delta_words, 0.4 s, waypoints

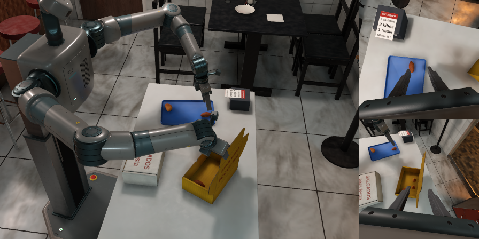R 150 1029 939, 29 85 44, 83 0 -55, 60. L 152 1242 1480, 20 98 5, 24 0 -97, 58. Base. Camera 1371, 0 67 74, 100 0 0

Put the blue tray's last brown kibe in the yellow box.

R away 1 L left 1 down 33 away 41 ccw 6 B500500500
